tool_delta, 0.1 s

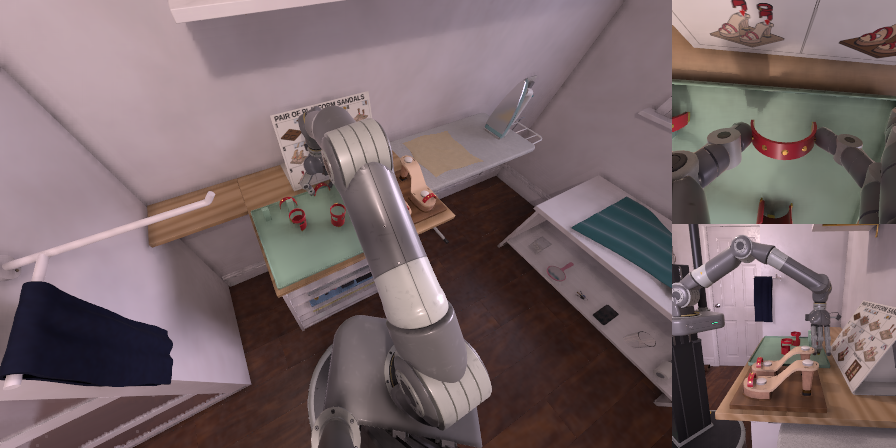R -58 701 669, 2 100 1, 89 -3 46, 59, tips 0 -43 176, 30 107 171, 0 40 178, -30 110 168. Camera 756, 0 82 57, 100 0 0

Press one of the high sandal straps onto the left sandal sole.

R500501489500500500485t500516497i500501498m500477494r500492505
